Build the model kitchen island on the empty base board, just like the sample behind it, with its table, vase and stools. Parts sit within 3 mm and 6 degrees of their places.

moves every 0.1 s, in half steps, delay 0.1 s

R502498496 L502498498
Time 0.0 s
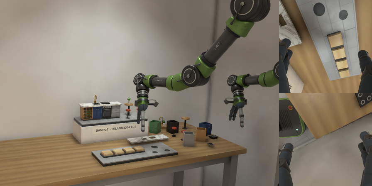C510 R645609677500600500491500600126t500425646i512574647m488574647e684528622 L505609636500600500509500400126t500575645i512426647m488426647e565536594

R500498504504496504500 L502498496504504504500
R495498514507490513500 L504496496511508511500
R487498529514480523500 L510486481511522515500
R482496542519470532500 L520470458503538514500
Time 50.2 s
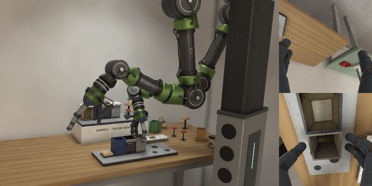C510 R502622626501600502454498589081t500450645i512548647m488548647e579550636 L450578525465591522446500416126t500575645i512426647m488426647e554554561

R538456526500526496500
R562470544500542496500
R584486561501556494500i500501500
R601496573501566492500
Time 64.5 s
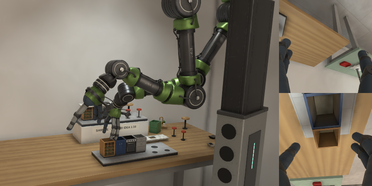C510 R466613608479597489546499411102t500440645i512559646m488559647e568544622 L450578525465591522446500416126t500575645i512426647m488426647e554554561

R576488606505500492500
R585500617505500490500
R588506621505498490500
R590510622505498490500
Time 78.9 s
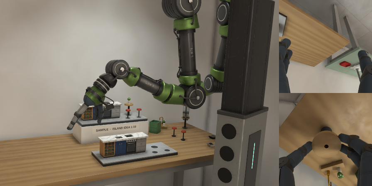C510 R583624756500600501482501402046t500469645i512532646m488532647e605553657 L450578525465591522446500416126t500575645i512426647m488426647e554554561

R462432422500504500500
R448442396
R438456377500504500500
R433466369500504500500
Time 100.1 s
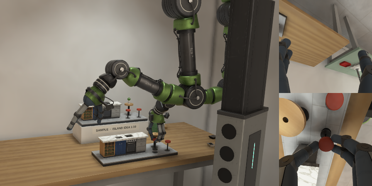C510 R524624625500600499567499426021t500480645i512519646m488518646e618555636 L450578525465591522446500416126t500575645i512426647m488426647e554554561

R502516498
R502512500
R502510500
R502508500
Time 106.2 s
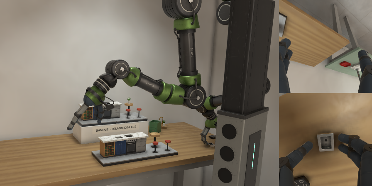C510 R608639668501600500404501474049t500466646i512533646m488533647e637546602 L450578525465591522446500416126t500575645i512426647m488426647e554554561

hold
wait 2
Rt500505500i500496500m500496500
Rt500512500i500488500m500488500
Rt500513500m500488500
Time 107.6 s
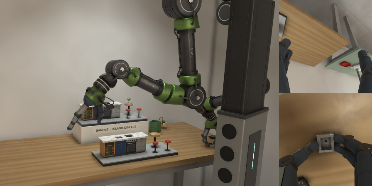C510 R607640668501600501404501474028t500478646i512523646m488523647e637546602 L450578525465591522446500416126t500575645i512426647m488426647e554554561

R496482498500504500500
R488464495500508500500
R465446484500516500500
R437438471500522502500
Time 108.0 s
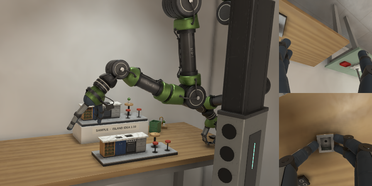C510 R607638668501600501403501476028t500478646i512523647m488523647e638546602 L450578525465591522446500416126t500575645i512426647m488426647e554554561

R408440458501528508500
R387448448504530517500
R375456443505530529500
R370462439506530537500
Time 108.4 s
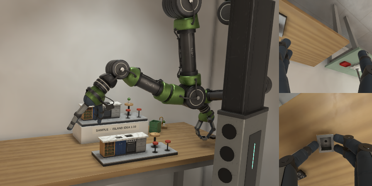C510 R593628662497600503401497490028t500478646i512523647m488523647e645547612 L450578525465591522446500416126t500575645i512426647m488426647e554554561

R370466439502536540500
R370468437496542540500
R368468438489546533500
R367468440483550526500
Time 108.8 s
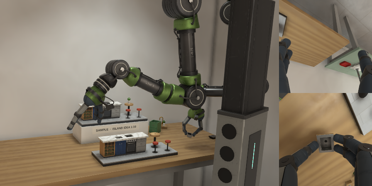C510 R571621652477597509403477509028t500478646i512523647m488523647e647548624 L450578525465591522446500416126t500575645i512426647m488426647e554554561

R365468442478552520500
R365468442475554514500
R363468440475552508500
R363468440474550501500
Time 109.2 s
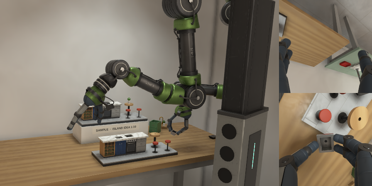C510 R548616642467594507414467540028t500478646i512523647m488523647e636552631 L450578525465591522446500416126t500575645i512426647m488426647e554554561

R361468440476548496500
R361466440477544490500
R359464440480540484500
R359464440482536480500
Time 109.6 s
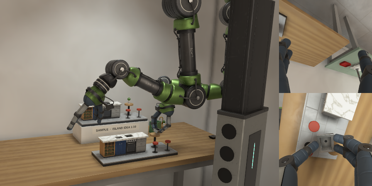C510 R525611632471596504429476566028t500478646i512523647m488523647e614556635 L450578525465591522446500416126t500575645i512426647m488426647e554554561

R359466440486530475500
R361470440491524471500
R365476440495518467500
R373484443497514468500
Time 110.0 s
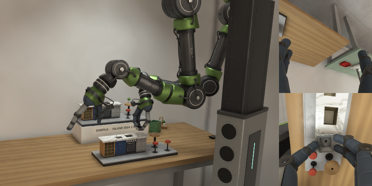C510 R501606621485599500441491580028t500478646i512523647m488523647e585552635 L450578525465591522446500416126t500575645i512426647m488426647e554554561

R392498451498514476500
R415514461499516488500
R448528475500516498500
R473532487500514502500
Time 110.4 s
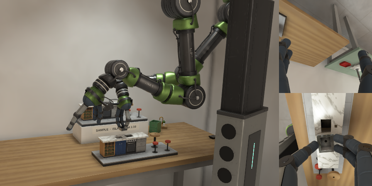C510 R481605613502600499448501585028t500478646i512523647m488523647e557538632 L449578525465591522446500416126t500575645i512426647m488426647e554554561

R492524495
hold
R500502500
hold
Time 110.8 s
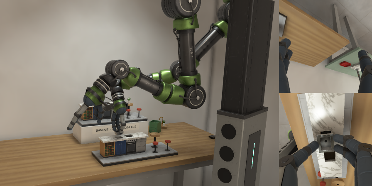C510 R477610611501600499453501588028t500478646i512523647m488523647e552534631 L450578525465591522446500416126t500575645i512426647m488426647e554554561

hold
hold
hold
R506498501
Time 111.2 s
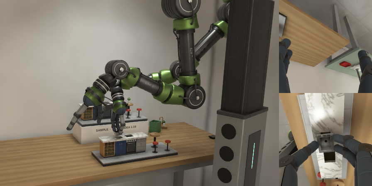C510 R477610611501600499453501588028t500478646i512523647m488523647e552534631 L450578525465591522446500416126t500575645i512426647m488426647e554554561

R508498501
hold
hold
hold
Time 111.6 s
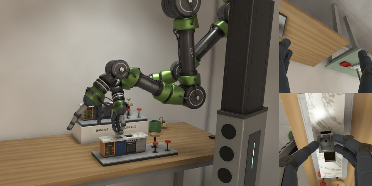C510 R477610611501600499453501588028t500478646i512523647m488523647e553535632 L450578525465591522446500416126t500575645i512426647m488426647e554554561

R502502500
R502508500
R502512500502500502500
R504514500
R504514500
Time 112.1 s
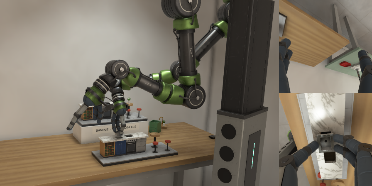C510 R477611611501600500453501588028t500478646i512523647m488523647e552534631 L450578525465591522446500416126t500575645i512426647m488426647e554554561

R504514500
R502514500
R502512500
R502508500
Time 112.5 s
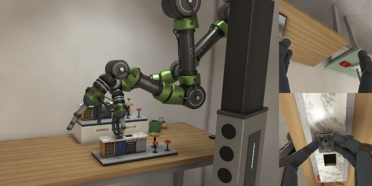C510 R477614611500600500453500588028t500478646i512523647m488523647e552534631 L450578525465591522446500416126t500575645i512426647m488426647e554554561

R504504500
hold
hold
Rt500503499i500497499m500497499
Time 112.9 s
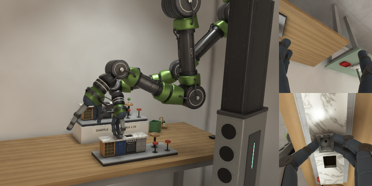C510 R477615611500600500453500588028t500478646i512523647m488523647e552534631 L450578525465591522446500416126t500575645i512426647m488426647e554554561

R504498500498500502500t500499500i500499500m500499500
Rt500498500i500502500m500501500
R504498500500500500500t500498500i500503500m500503500
Rt500497500i500505500m500505500
Rt500493500i500506500m500506500
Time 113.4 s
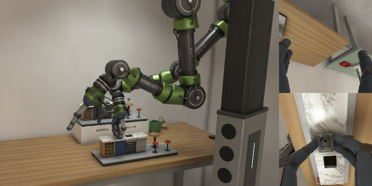C510 R477615611499600499453500588031t500476646i512524647m488524647e552534632 L450578525465591522446500416126t500575645i512426647m488426647e554554561

Ri500504500
R502496500
R502480500500502500500
R504464504500504500500
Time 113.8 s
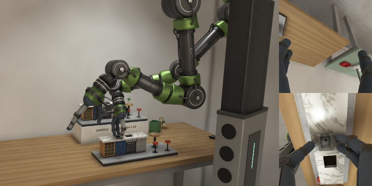C510 R477615611500600500453500588043t500469646i512529647m488530647e552534631 L450578525465591522446500416126t500575645i512426647m488426647e554554561

R514454522500514500500
R526454545500526500500
R541466574500540500500
R550478600500550500500
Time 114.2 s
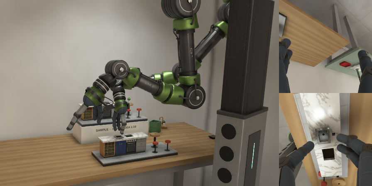C510 R479609614500600500460500591044t500469646i512530647m488530647e557538633 L450578525465591522446500416126t500575645i512426647m488426647e554554561

R559490616500556500500
R564498625500560500500
R566502627500562500500
R565504629500562500500
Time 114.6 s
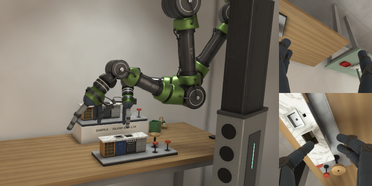C510 R487606632500600500490500599044t500469646i512530647m488530647e571546640 L450578525465591522446500416126t500575645i512426647m488426647e554554561

R565504629500562500500
R565504629500562500500
R565504629500562498500
R563504629502562498500
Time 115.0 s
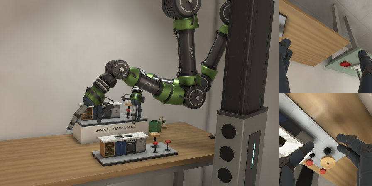C510 R498607654500600499527501596044t500469646i512530647m488530647e585551644 L450578525465591522446500416126t500575645i512426647m488426647e554554561

R563504629502562498500
R563504629502562500500
R565506629502562500500
R565504629502560500500
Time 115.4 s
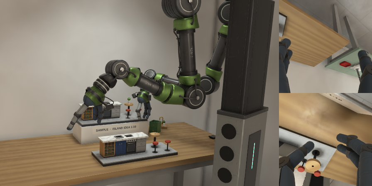C510 R509607677500600499560501580044t500469646i512530647m488530647e593553646 L450578525465591522446500416126t500575645i512426647m488426647e554554561

R566504627502560498500
R564504627502562498500
R564504627502562498500
R563504629502562500500
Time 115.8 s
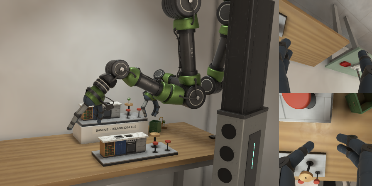C510 R519608699500600499584500554044t500469646i512530647m488530647e597553649 L450578525465591522446500416126t500575645i512426647m488426647e554554561

R565504629502562500500
R563504629502562500500
R564506627500560500500
R562510625500560498500
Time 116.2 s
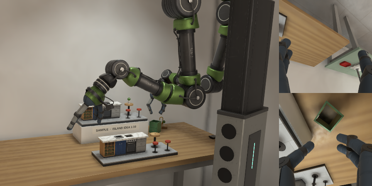C510 R530609721500600499598500519044t500469646i512530647m488530647e598552655 L450578525465591522446500416126t500575645i512426647m488426647e554554561

R560516621502558498500
R555524610502556498500
R547534591502548500500
R535540570502540500500
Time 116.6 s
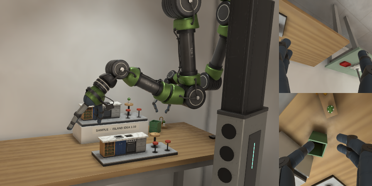C510 R540612742500600499599500485044t500469646i512530647m488530647e597550663 L450578525465591522446500416126t500575645i512426647m488426647e554554561

R524540545502530500500
R514536523502522498500
R505522509
R502510502502506500500
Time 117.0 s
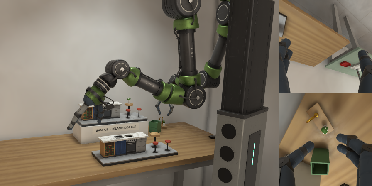C510 R545619752500600499594500465044t500469646i512530647m488530647e597548669 L450578525465591522446500416126t500575645i512426647m488426647e554554561

hold
hold
hold
hold
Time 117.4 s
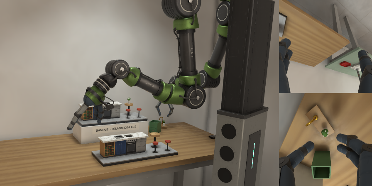C510 R545621752500600500593500462044t500469646i512530647m488530647e597548669 L450578525465591522446500416126t500575645i512426647m488426647e554554561

hold
R500500496
R498500496
hold
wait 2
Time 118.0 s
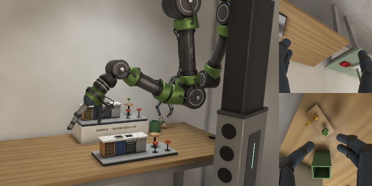C510 R545621752500600500593500462044t500469646i512530647m488530647e597548668 L450578525465591522446500416126t500575645i512426647m488426647e554554561

R500514500t500503500i500497500m500497500
R502532500t500504499i500497499m500497499
R502552500t500503500i500497500m500497500
R502562498t500503499i500498499m500497499
R502558498t500500501i500501500m500501500
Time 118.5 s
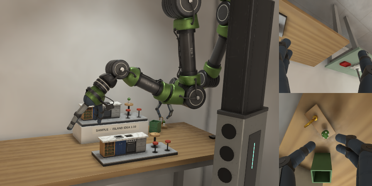C510 R545625752500600500593500462038t500472645i512527646m488528646e596547670 L450578525465591522446500416126t500575645i512426647m488426647e554554561

R500548500t500499500i500500501m500499500
R500536498t500499500
R502530498
R502518498
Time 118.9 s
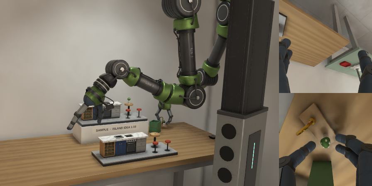C510 R545635752500600499593500462038t500472646i512527647m488527646e595546673 L450578525465591522446500416126t500575645i512426647m488426647e554554561

Ri500500499
Rm500501500
hold
hold
Rt500505500i500496500m500496500
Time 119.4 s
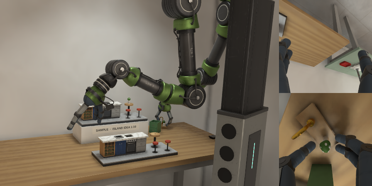C510 R545637752500600500593500462038t500472645i512527646m488527646e594545674 L450578525465591522446500416126t500575645i512426647m488426647e554554561

hold
Ri500496500m500496500
Rt500505500i500496500m500496500
Ri500496500m500496500
Rt500504500i500496500m500496500
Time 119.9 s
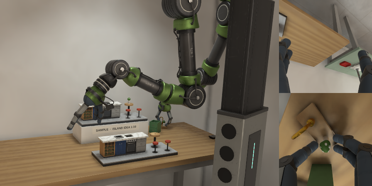C510 R545637752500600500593500462027t500478645i512522646m488522646e594545674 L450578525465591522446500416126t500575645i512426647m488426647e554554561

Rt500504500i500496500m500496500
Rt500504500i500496500m500496500
Rt500504500i500496500m500496500
Rt500504500i500496500m500496500
Rt500504500i500496500m500496500
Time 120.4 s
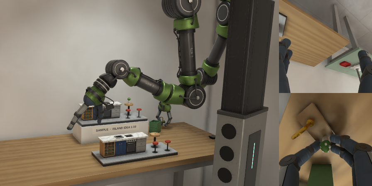C510 R545637752500600500593500462015t500484645i512516646m488516646e594545674 L450578525465591522446500416126t500575645i512426647m488426647e554554561

Rt500504500i500496500m500496500
Rt500504500i500496500m500496500
Rt500499500i500501500m500496500
Rt500499500i500501500m500496500
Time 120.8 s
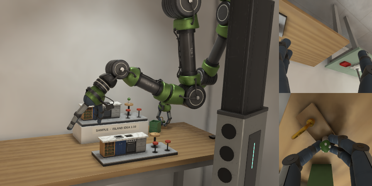C510 R545637752500600500593500462008t500488646i512513647m488512646e594545674 L450578525465591522446500416126t500575645i512426647m488426647e554554561

Rm500496500
Rm500495500
Rm500495500
Rt500503499i500498499m500499499
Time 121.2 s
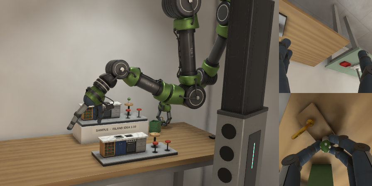C510 R545637752500600500593500462007t500486646i512514647m488507647e594545674 L450578525465591522446500416126t500575645i512426647m488426647e554554561

Ri500497499
Rt500505500i500495500m500499500
Rt500501499i500498499
R500492498
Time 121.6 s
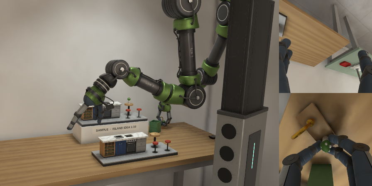C510 R545637752500600500593500462004t500488646i512514647m488506646e594545674 L450578525465591522446500416126t500575645i512426647m488426647e554554561

R500482498t500500499i500499499
R499464494500494498500t500502500i500498500
R499448486502486498500
R494436463500474498500
